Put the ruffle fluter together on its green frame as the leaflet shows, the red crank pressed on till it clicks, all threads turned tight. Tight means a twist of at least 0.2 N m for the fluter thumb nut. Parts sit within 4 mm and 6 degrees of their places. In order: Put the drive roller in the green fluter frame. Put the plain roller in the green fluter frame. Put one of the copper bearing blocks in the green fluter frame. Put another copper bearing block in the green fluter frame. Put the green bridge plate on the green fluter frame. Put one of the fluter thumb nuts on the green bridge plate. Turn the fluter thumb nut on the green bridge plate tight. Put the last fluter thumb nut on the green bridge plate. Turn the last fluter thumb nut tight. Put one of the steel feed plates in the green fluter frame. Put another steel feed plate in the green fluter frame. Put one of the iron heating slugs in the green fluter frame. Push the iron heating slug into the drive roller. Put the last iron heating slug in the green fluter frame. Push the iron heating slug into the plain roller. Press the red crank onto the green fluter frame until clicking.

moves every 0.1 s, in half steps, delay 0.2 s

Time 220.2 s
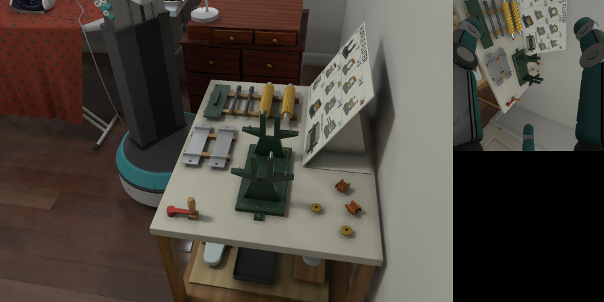C542 R420602545582554481504462408158t500410647i585472647m553573647r447573647l415472647e406513634

hold
B500499501
B501495502
R500500500 B503490504
B505485506
B506481507
B507476509
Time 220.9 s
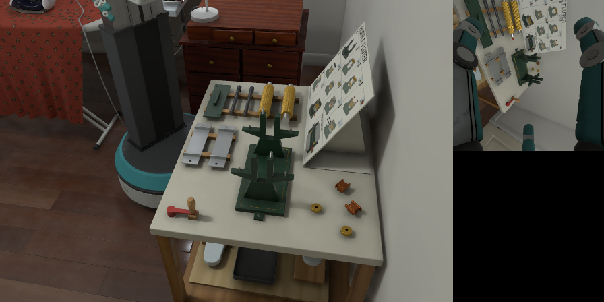C542 R420602542582554482505461408158t500410647i585472647m553573647r447573647l415472647e404513630

B509472511
B511467513
B512463515
B513459517
B514456518
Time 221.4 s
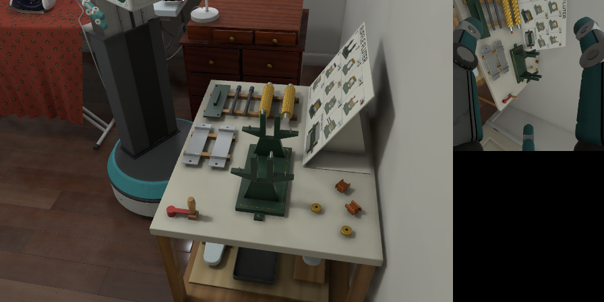C542 R417602530583554485509461408158t500410647i585472647m553573647r447573647l415472647e399513619

B515452519
B516448521
B518445523
B519443523
B519440524
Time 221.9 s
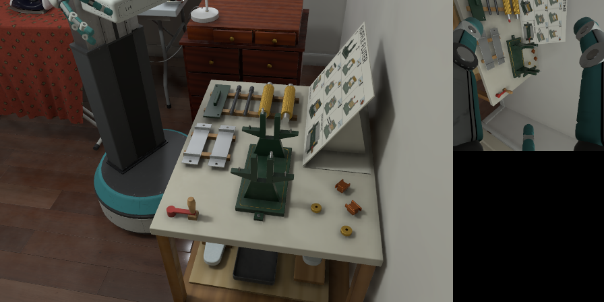C542 R414602504584554492516462409158t500410647i585472647m553573647r447573647l415472647e387513589

B520438525
B521436526
B522434527
B522432527
B522432527
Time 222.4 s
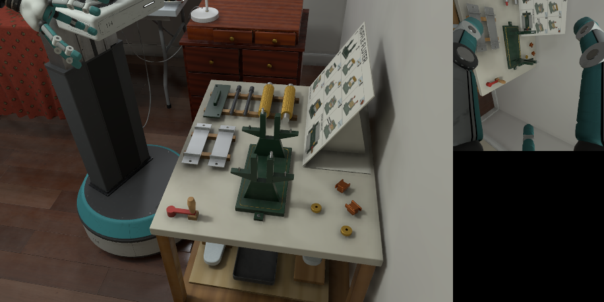C542 R413602476584554500524462411158t500410647i585472647m553573647r447573647l415472647e380513563

B522431528
B523431529
B523431528
B523431528
B522431528
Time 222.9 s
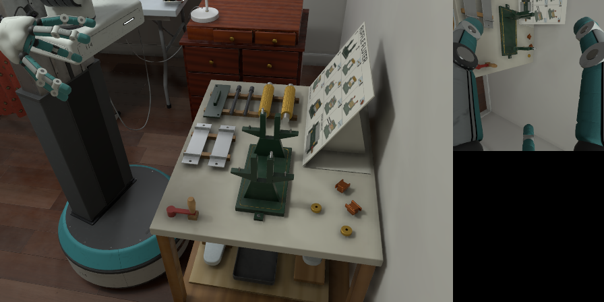C542 R415602442584554509534462414158t500410647i585472647m553573647r447573647l415472647e372513525

B522432527
R499498502 B522434527
B521436526
B520437525
B520439525
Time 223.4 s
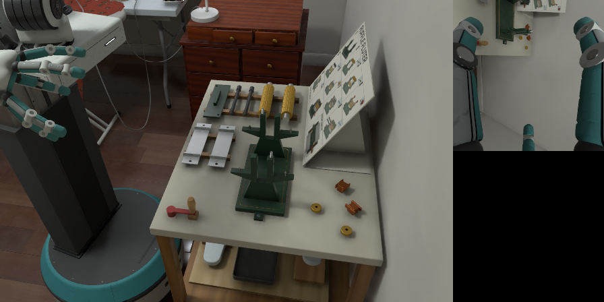C542 R420602409582554518543462418158t500410647i585472647m553573647r447573647l415472647e369513487

B519442524
B517445522
B516448521
B516451520
B515454518
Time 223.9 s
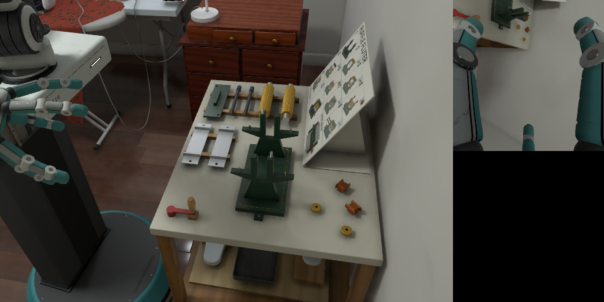C542 R428602378580554526551462423158t500410647i585472647m553573647r447573647l415472647e370513447

B513458517
B512462515
B511466514
B509471512
B507476510
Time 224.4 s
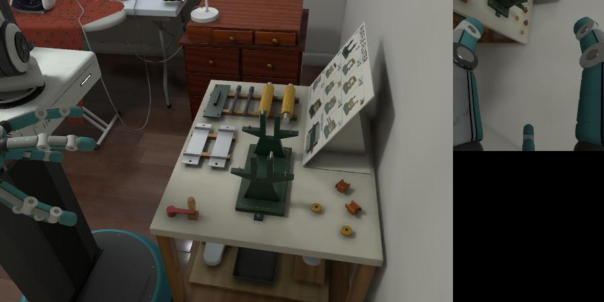C542 R435602361578554530555462426158t500410647i585472647m553573647r447573647l415472647e372513428

B506480508
B505484506
B504489504
B502494503
hold
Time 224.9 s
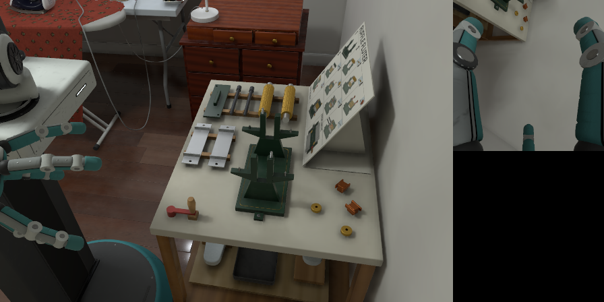C542 R439602351577554533558462428158t500410647i585472647m553573647r447573647l415472647e374513416

hold
hold
hold
hold
R500502500
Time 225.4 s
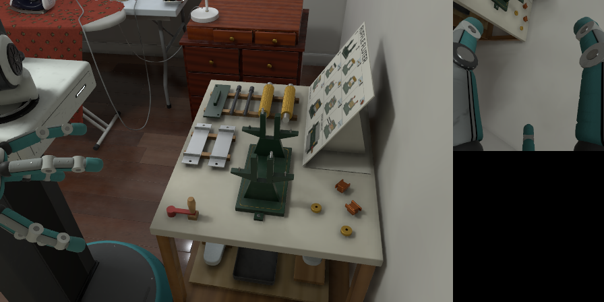C542 R439602351577554533558462428158t500410647i585472647m553573647r447573647l415472647e375513414

R499510502e500512500
R499524502e499526502
R499536502e500538500
R500546500e501542496
R500550500e502542494
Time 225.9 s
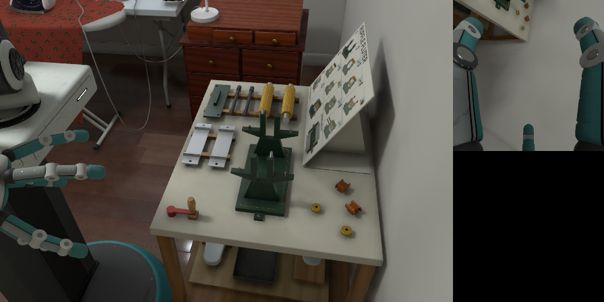C542 R439608351577554533558462428158t500410647i585472647m553573647r447573647l415472647e375518414

R499544502e501540498
R499536502e499540502
R499538502e499540502
R499538502e500540500
R500538500e500540500
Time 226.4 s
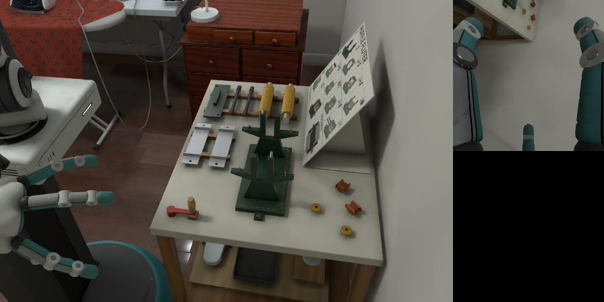C542 R439620351577554533558462428158t500410647i585472647m553573647r447573647l415472647e375529413

R500538500e500540500
R499538502e500540500
R499536502e499538502
R500526500e498538506
R500512500e498524506
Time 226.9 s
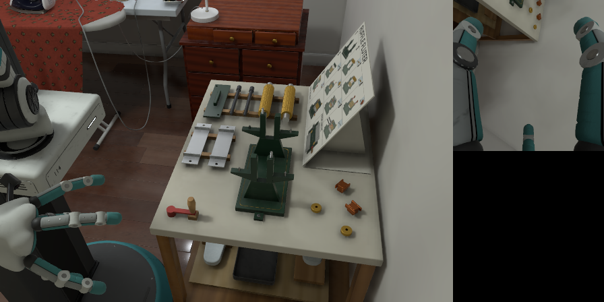C542 R439630351577554533558462428158t500410647i585472647m553573647r447573647l415472647e375538413

hold
hold
hold
hold
R514508526499502515500t500501500i499500500l501500500
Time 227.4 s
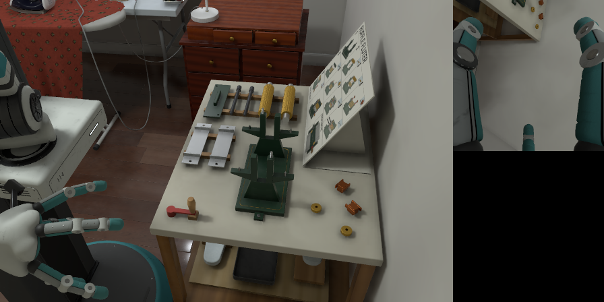C542 R439633351577554533558462428158t500410647i585472647m553573647r447573647l415472647e375543414

R532514554498504531500t500504500i496501500m498497500r502497500l504501500
R546516580492504540500t500507500i493502500m496494500r504494500l507502500
R554518595487504542500t500509500i491503500m494492500r506492500l509503500
R557518605483504536500t500510500i491503500m494492500r506492500l509503500
R554516606479502529500t500508500i490503500m494492500r506492500l510503500
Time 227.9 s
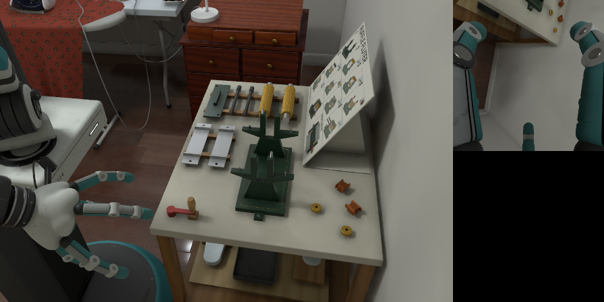C542 R448638367560575528564475428149t500418647i578474647m548567647r452567647l422474647e374540430

R552514607480500521500t500506500i490503500m494491500r506491500l510503500
R549514608480498514500t500505500i490504500m494491500r506491500l510504500
R546516611482494509500t500506500i490504500m494491500r506491500l510504500
R541518612485492505500t500507500i490504500m494491500r507491500l510504500
R538520611489490502500t500508500i490503500m493491500r507491500l511503500
